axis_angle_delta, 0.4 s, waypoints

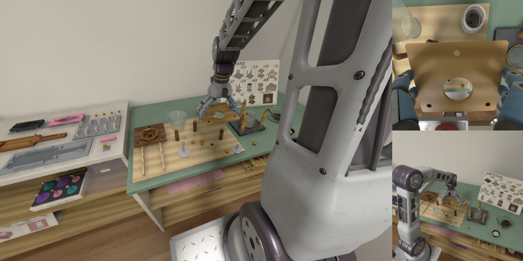R 758 -80 966, 1 1 -100, -1 -100 -1, 126, tips 18 -85 140, 18 85 139, -18 85 139, -18 -85 139. Head -18 43. Camera 315 164 1313, 70 -23 -68, -31 -95 0

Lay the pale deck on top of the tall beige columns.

position: 1.8 -10.2 1.8; rotation: -0.70 0.53 0.48 1.1; thumb: 0.0 3.4 0.9; index: 0.0 -5.1 0.9; middle: 0.0 -5.4 1.0; ring: 0.0 5.2 1.0
head: -0.2 0.0
